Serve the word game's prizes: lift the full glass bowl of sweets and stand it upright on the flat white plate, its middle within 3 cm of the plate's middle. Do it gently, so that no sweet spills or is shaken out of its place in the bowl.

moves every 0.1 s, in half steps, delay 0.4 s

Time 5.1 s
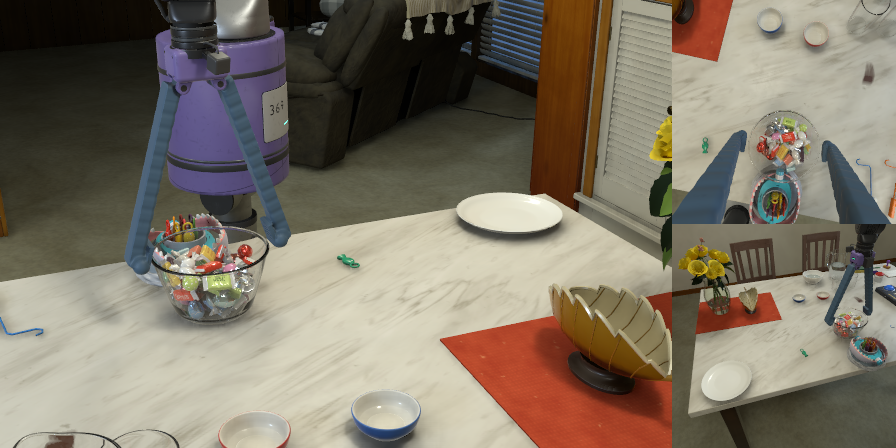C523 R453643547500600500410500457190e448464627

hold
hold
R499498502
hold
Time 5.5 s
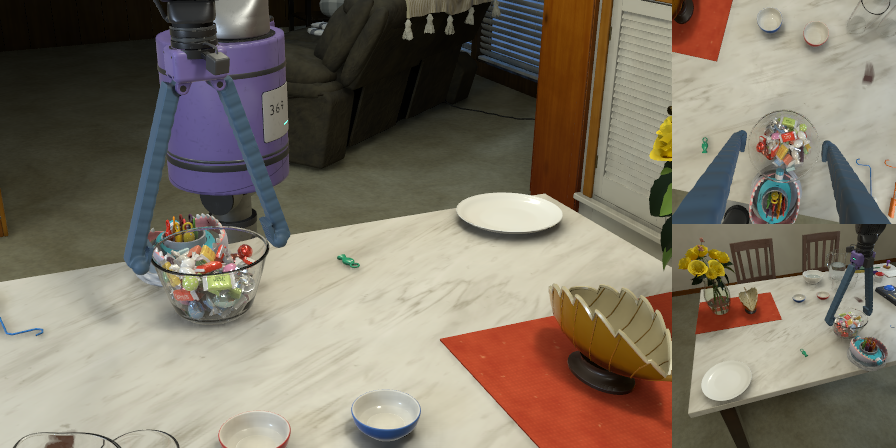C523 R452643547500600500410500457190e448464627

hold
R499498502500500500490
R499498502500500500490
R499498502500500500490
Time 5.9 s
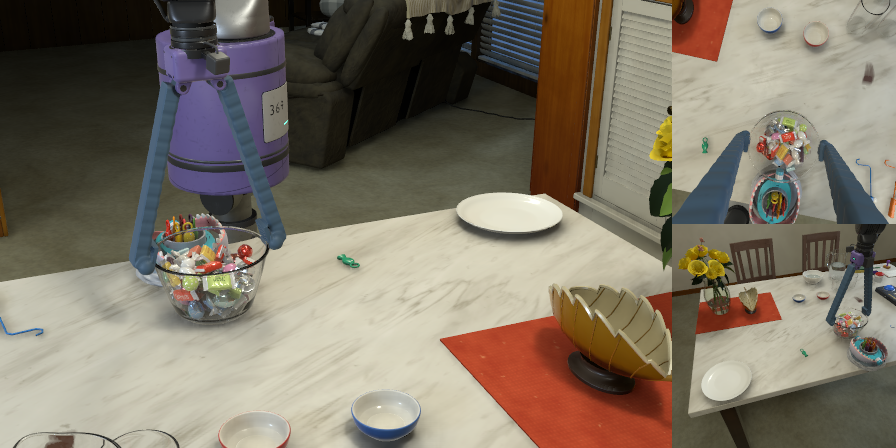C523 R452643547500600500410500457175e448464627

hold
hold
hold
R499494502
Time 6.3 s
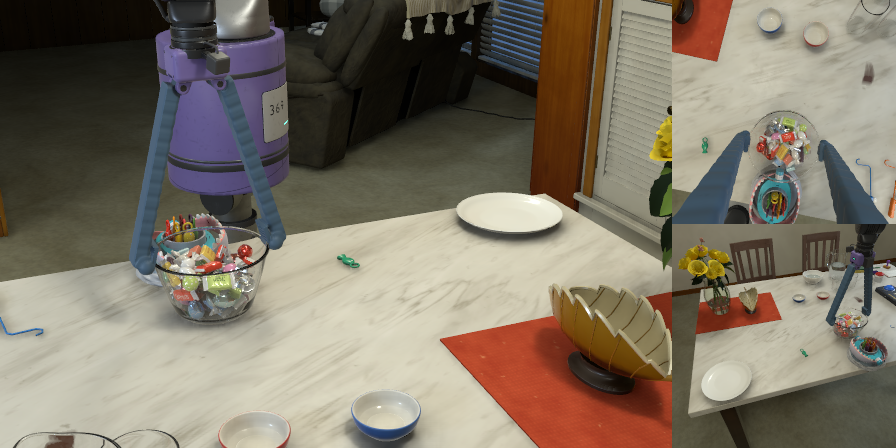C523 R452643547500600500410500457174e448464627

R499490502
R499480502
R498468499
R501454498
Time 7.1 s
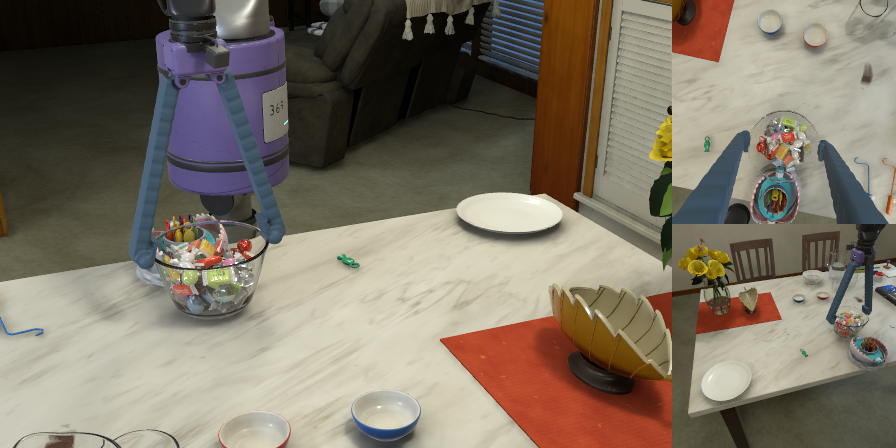C523 R452640548500600500410500457174e448463628

R521478513
R525484517
R529488522
R534490526
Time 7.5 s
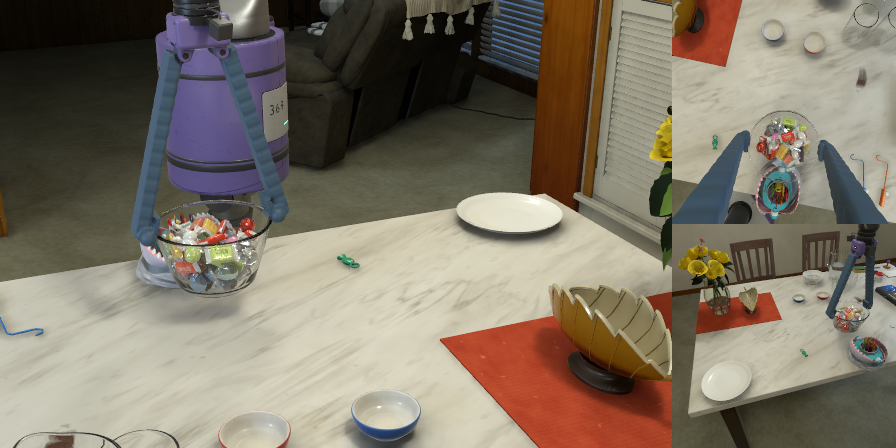C523 R454632549500600500410500457174e449458633

R539490529
R544490529
R546490532
R553490538
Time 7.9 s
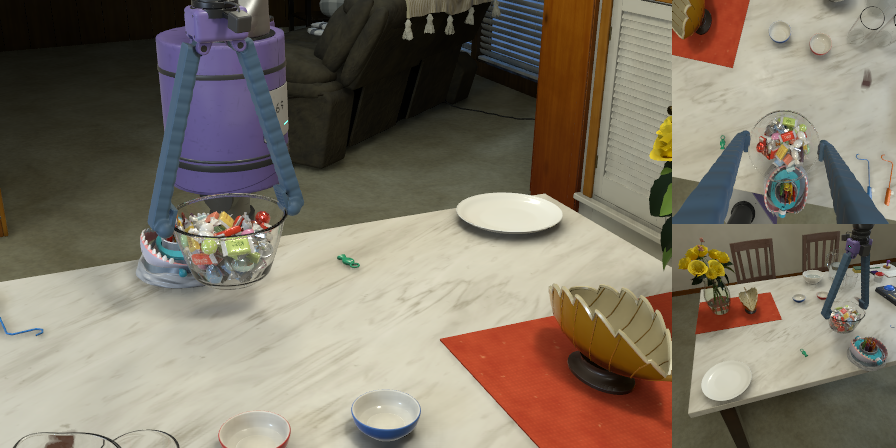C523 R460630553500600499410499457174e452455635

R557490542
R563490543
R564490546
R568490548504500497500
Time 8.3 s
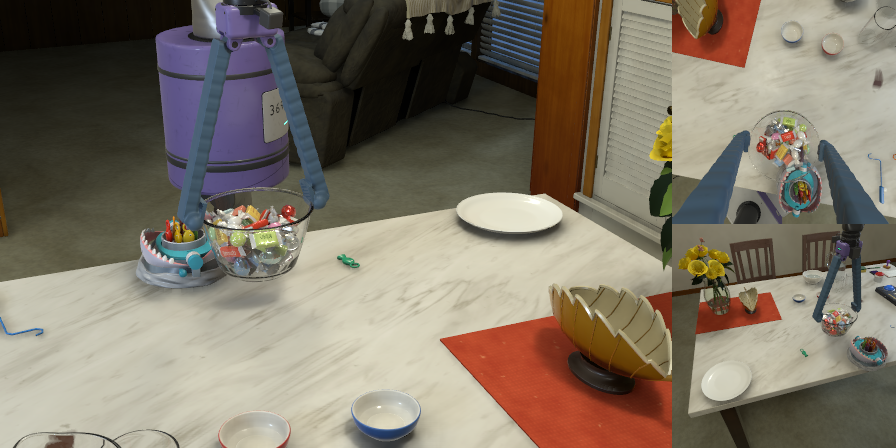C523 R471631559499600499410499457174e458452639

R570490547
R571490549
R571490549
R570488551
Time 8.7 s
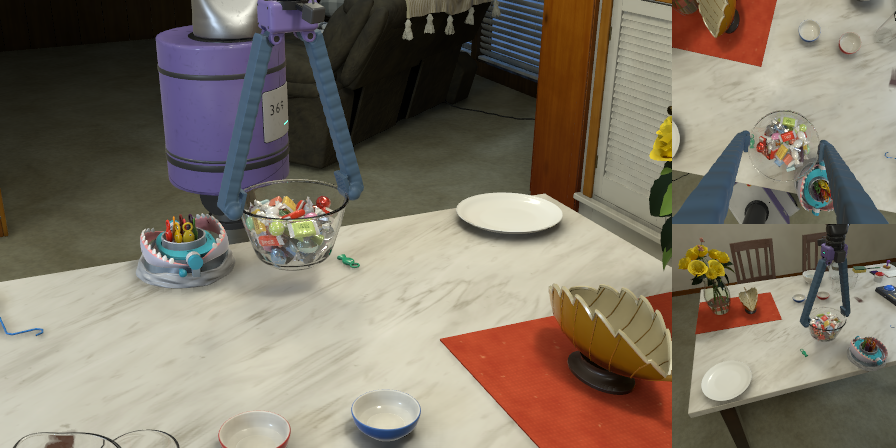C523 R485631569499600499410499457174e466449644

R570490549
R570490549
R571490549
R570490547
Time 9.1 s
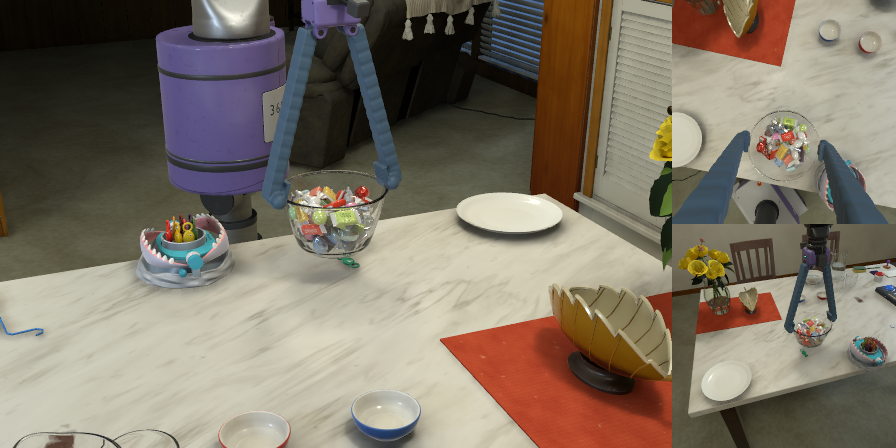C523 R501631580499600500409499458174e474446649

R570490549
R570490549
R570490549
R570490549
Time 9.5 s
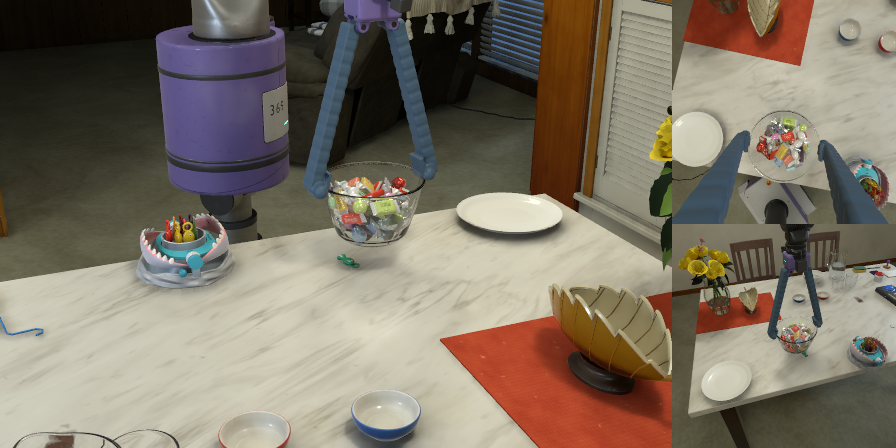C523 R517631590499600500409499458174e484444655

R570490549
R570490549
R570490549
R568490548
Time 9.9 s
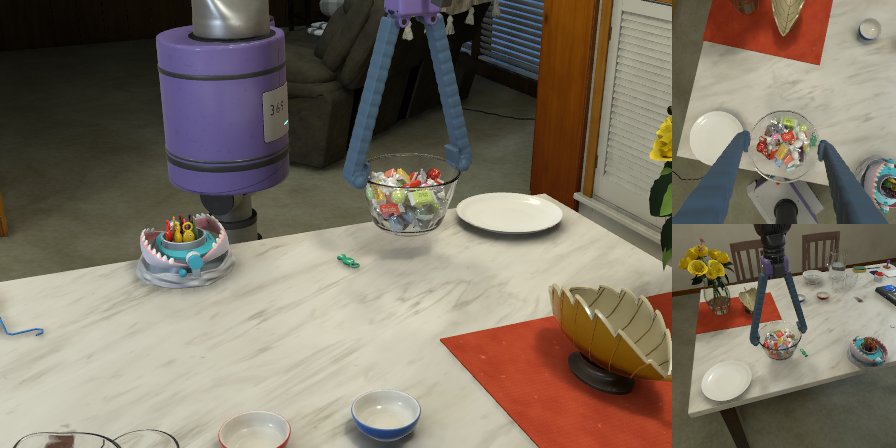C523 R533631601499600500409499458174e493444661

R568488548
R564490546
R560490541
R555490537
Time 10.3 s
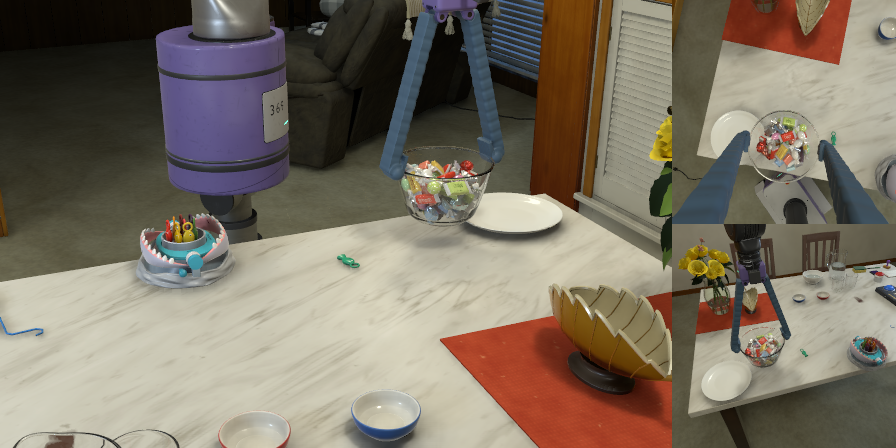C523 R549631612499600500409499458174e502444667

R550490534
R544490533
R541490530
R536492527
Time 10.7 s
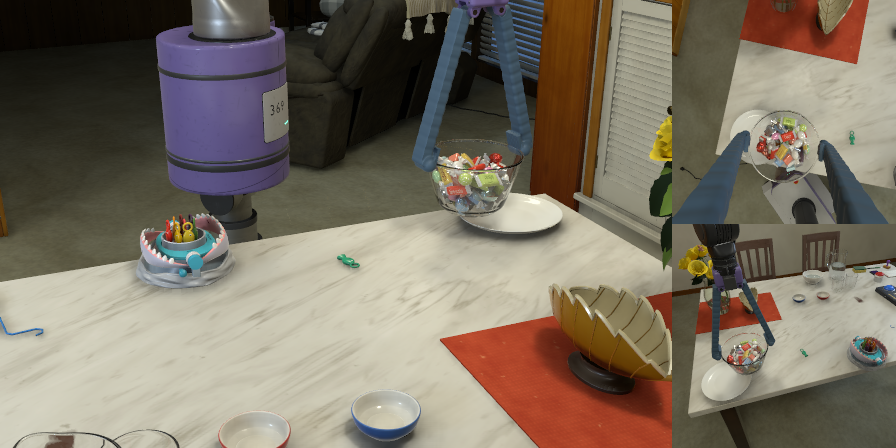C523 R563631621499600500410499457174e510445673

R531498522
R526502520
R522504518
R518504513
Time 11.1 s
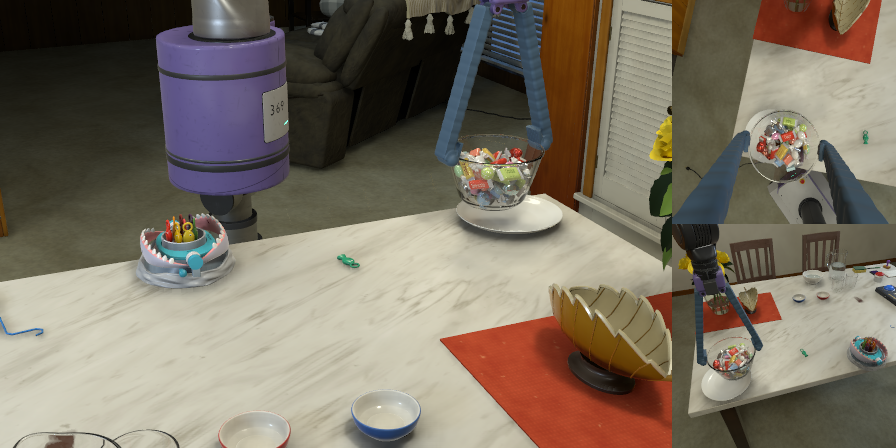C523 R573631628499600500410499457174e516447677

R512502511
R508498506
R504494504
hold
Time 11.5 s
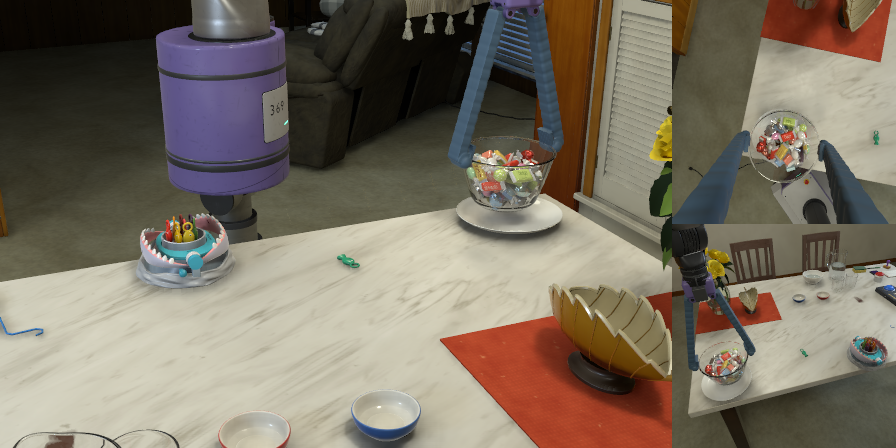C523 R579634632500600500410500457174e520449679

R499490502
hold
hold
R497492501
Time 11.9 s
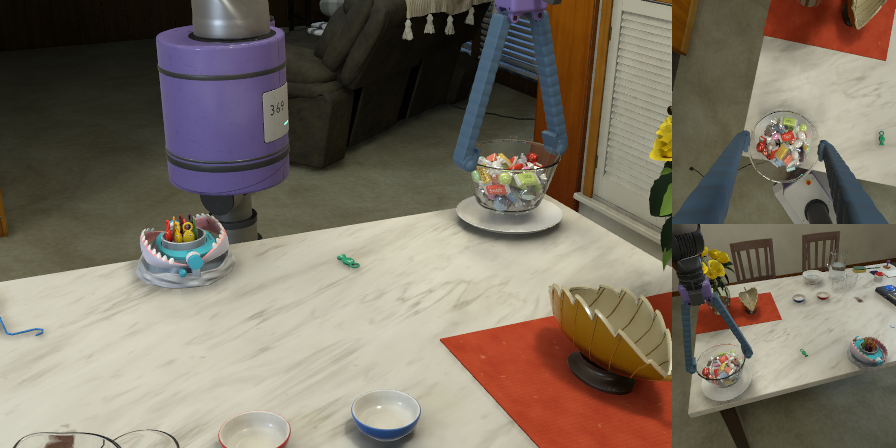C523 R581635633500600500410500457174e522451679

R497496501
R497502501
R499504502
R499504502
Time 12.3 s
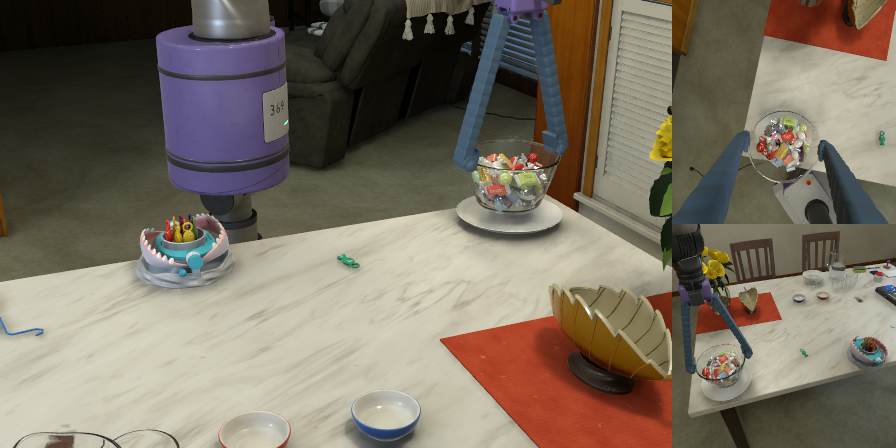C523 R581635633500600500410500457174e523451679

R497502501
R497500501
R497498501
R497496501
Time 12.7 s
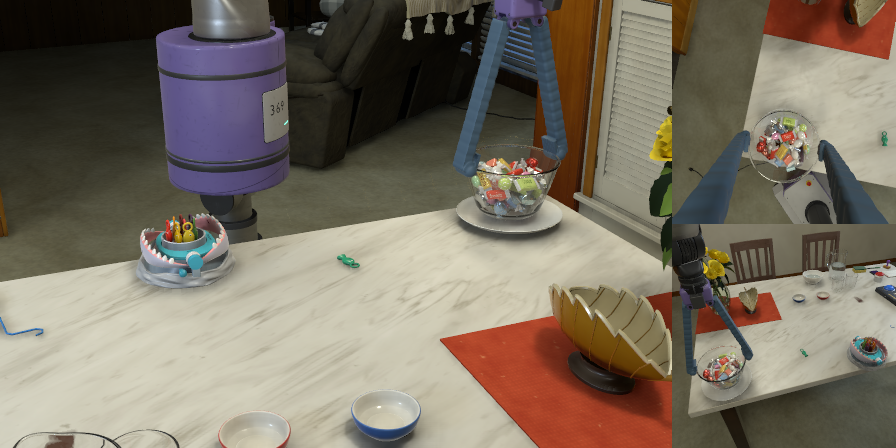C523 R581638633500600500410500457174e523452678

R497494501
R499492502
hold
R500492500
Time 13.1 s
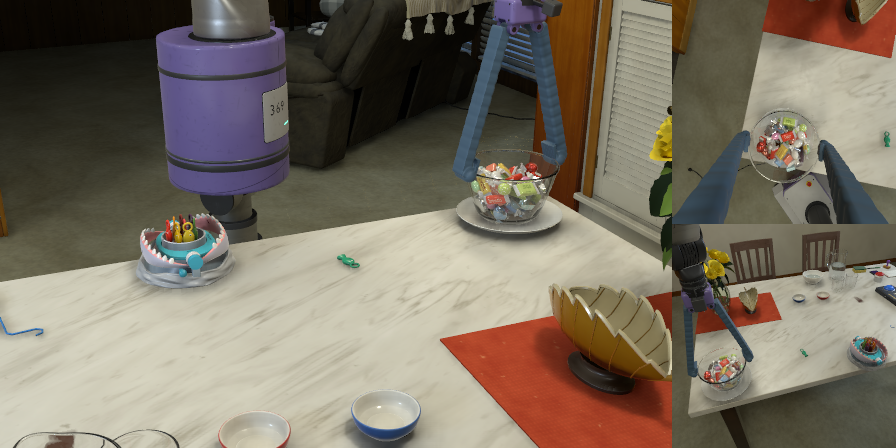C523 R581641633500600500410500457174e524453677

R497492501
R497494501
hold
R497496501
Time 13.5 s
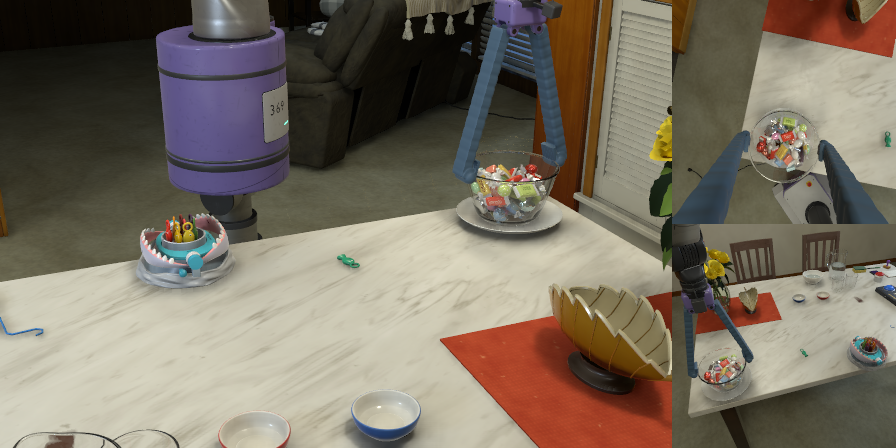C523 R581641633500600500410500457174e525454677

R497498501
R497500501
R497502501
hold
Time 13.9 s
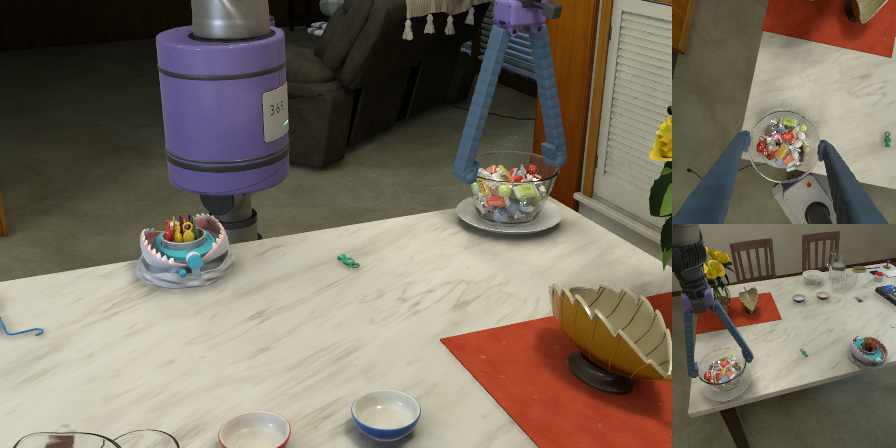C523 R581641633500600500410500457174e525454677

hold
R497508501501500498515
R497504501
R497498501
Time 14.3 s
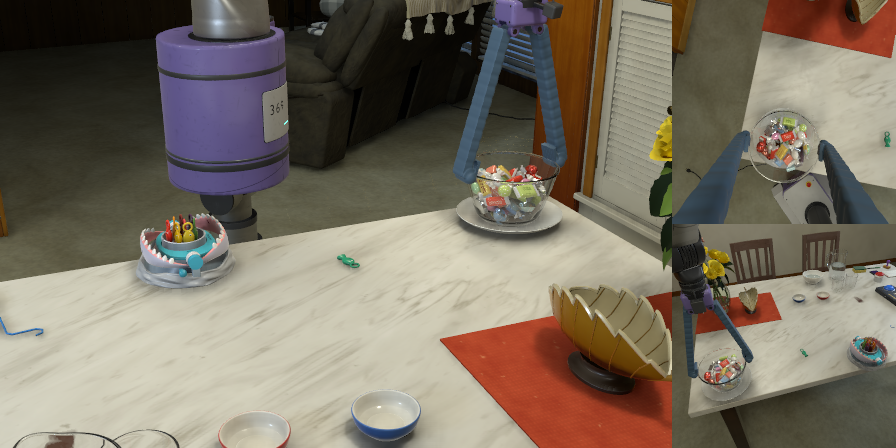C523 R581641633499600500410499457174e525454677

R497482501
R497462501
R497448501
R497430501
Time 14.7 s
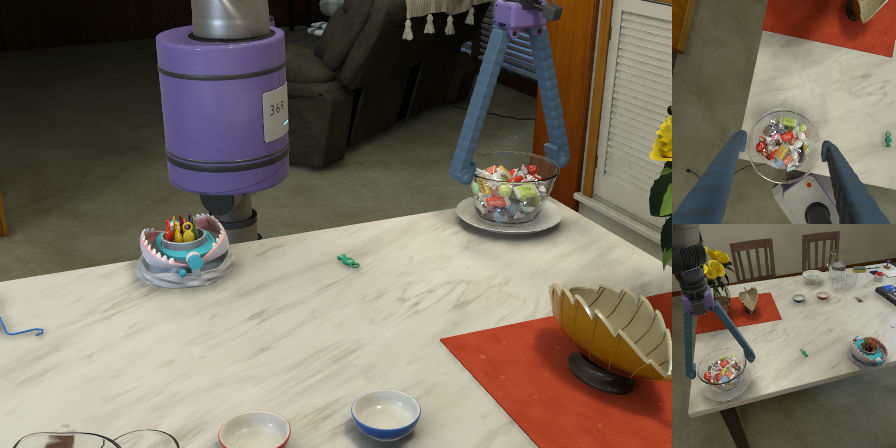C523 R581642633500600500410500457189e526454677

R499416502
R499416502
R497422501
R497442501
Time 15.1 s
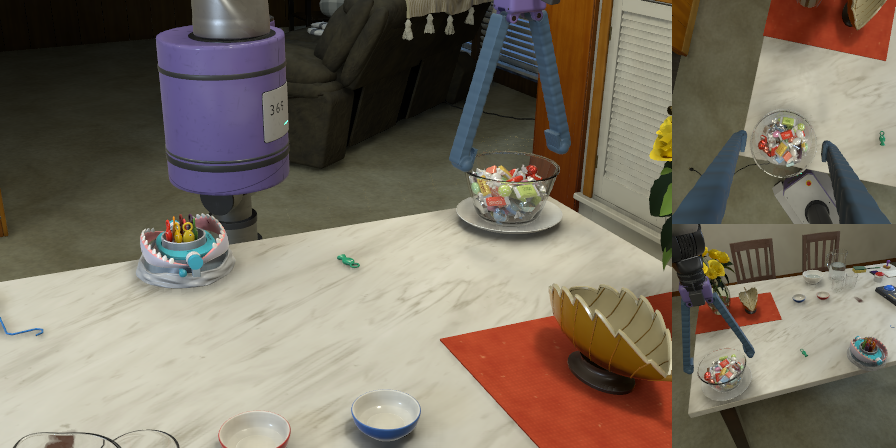C523 R581634633500600500410500457189e522450679

R497464501
R500484500
R500494500
hold
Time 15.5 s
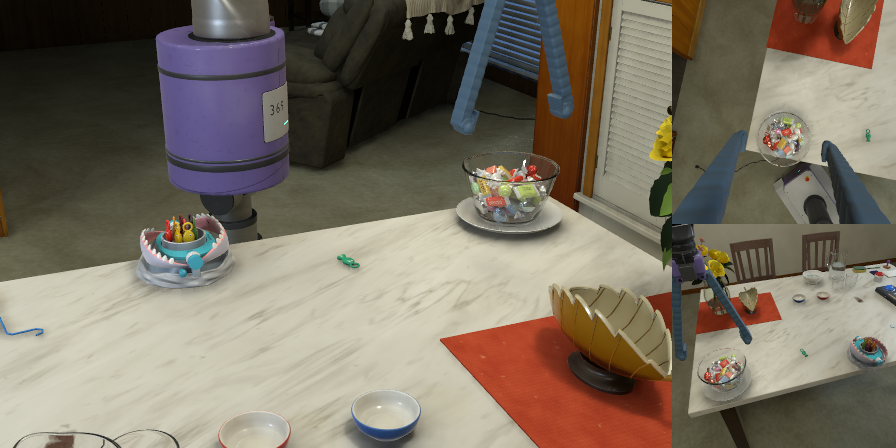C523 R581617633501600500410500457189e515442684

hold
hold
hold
hold
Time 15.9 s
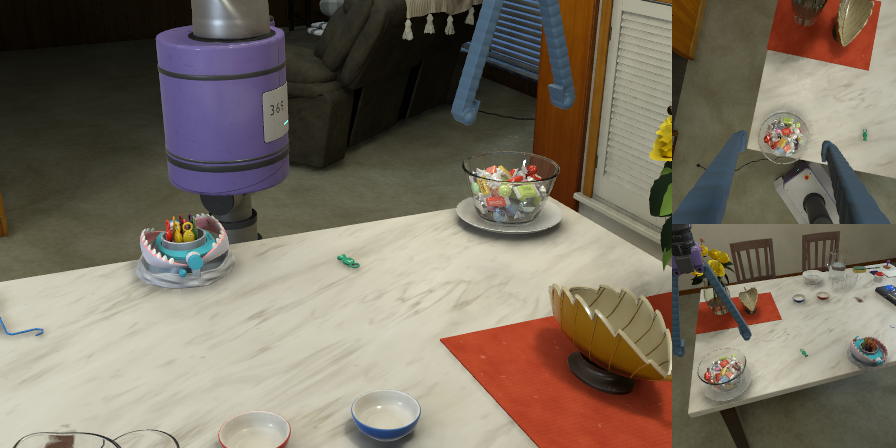C523 R581614633500600500410500457189e514440685

hold
hold
hold
hold
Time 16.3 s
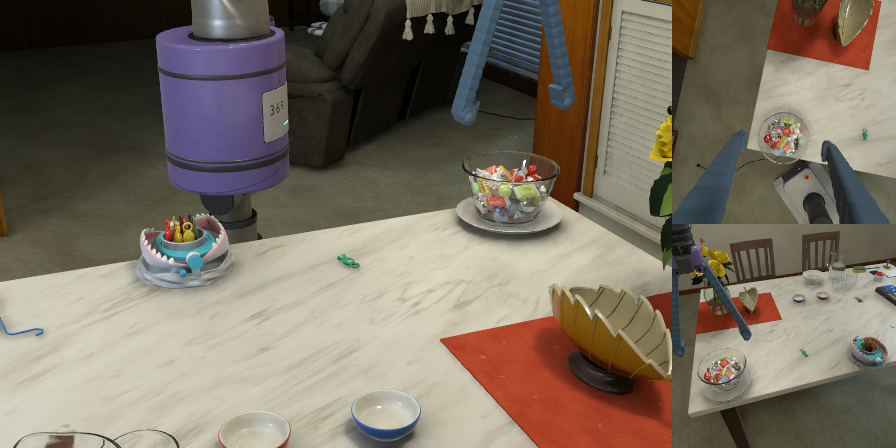C523 R581614633500600500410500457189e514440685

hold
hold
hold
hold
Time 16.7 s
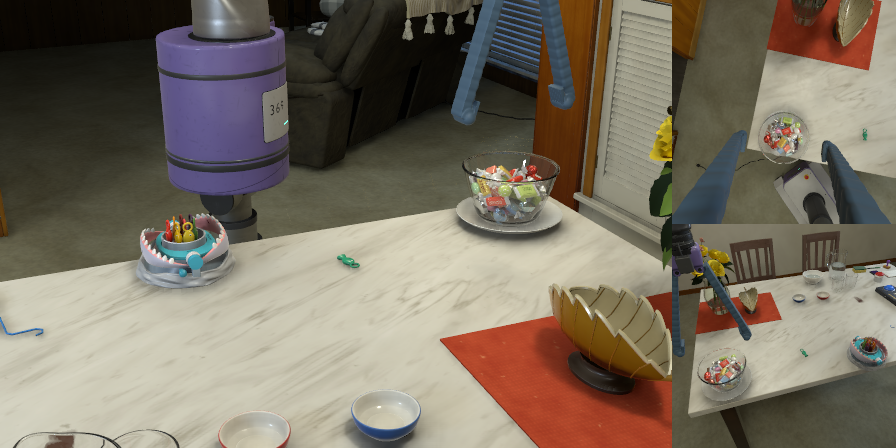C523 R581614633500600500410500457189e514440685

done
